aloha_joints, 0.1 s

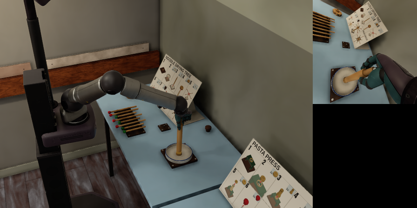R joints 55 55 47 84 0 46 -83, 578 -128 975, 0 0 -100, 54 84 0, 21, tips 14 27 124, 24 64 126, 6 64 125, -10 41 57, -22 42 52. Torso joints 741. Base. Camera 14 -1545 2115, 24 80 -55, 96 -30 0
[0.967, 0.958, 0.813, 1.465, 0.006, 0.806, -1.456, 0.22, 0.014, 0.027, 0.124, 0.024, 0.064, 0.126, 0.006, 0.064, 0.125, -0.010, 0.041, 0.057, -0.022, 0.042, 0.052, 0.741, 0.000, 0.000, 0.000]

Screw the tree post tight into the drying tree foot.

[0.971, 0.942, 0.806, 1.490, 0.019, 0.764, -1.423, 0.06, 0.017, 0.042, 0.120, 0.022, 0.054, 0.123, 0.006, 0.057, 0.123, -0.010, 0.042, 0.056, -0.022, 0.042, 0.051, 0.741, 0.000, 0.000, 0.000]
